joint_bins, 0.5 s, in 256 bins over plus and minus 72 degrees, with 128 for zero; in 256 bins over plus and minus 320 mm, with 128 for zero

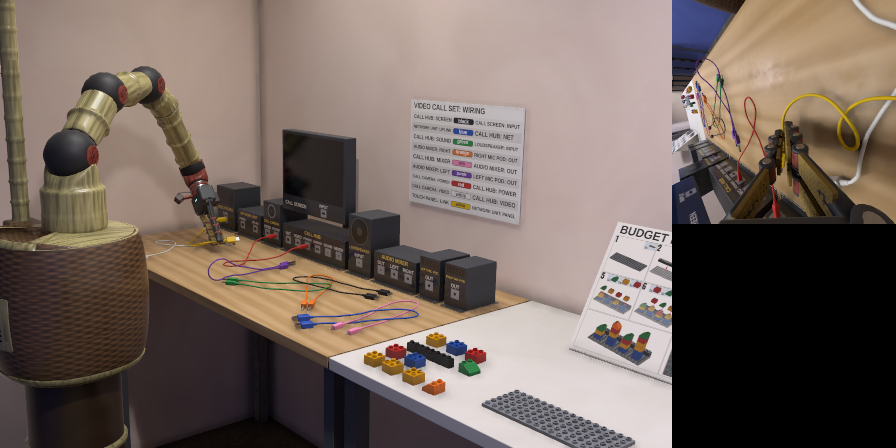R joints -33 51 25 62 -31 76 61, 596 198 843, -12 -68 -72, 14 71 -69, 2. Torso joints 245. Base. Camera -859 -1937 1451, 66 72 -21, 74 -68 0

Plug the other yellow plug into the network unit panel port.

124 144 124 117 121 145 130 0 128 128 128 128
